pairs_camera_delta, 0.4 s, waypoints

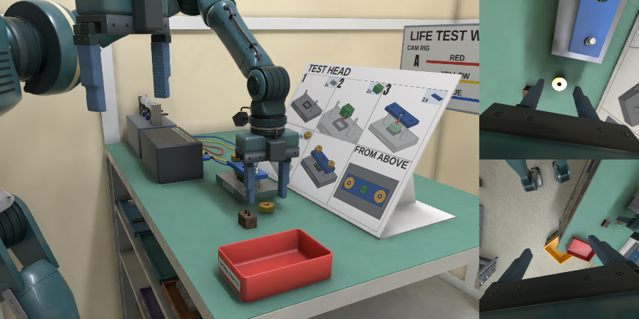R -136 -82 523, 1 96 29, 46 -26 85, 110. L 52 66 795, 0 96 29, 93 -11 36, 57. Base. Camera 1178, -1 -96 -29

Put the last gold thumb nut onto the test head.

R: position x=+0 y=+0 z=+0 | L: position x=+0 y=+16 z=+5 rotation rx=-0.1 ry=-0.5 rz=-0.4
